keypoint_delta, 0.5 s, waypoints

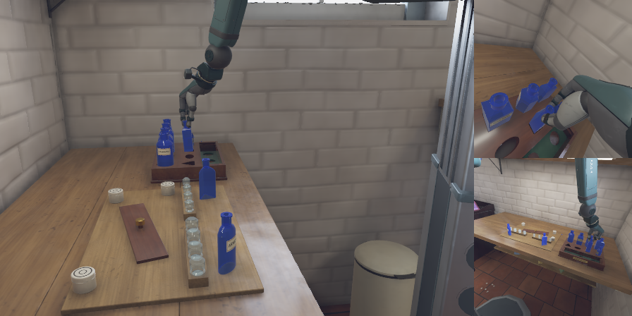R -158 226 1186, -15 98 -10, -57 0 82, 6, tips 15 30 125, 16 60 126, 7 44 72. Camera 1159, 0 28 96, 100 0 0

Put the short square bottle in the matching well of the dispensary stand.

R500510499498500505503500498t501501500i500499499m500500500
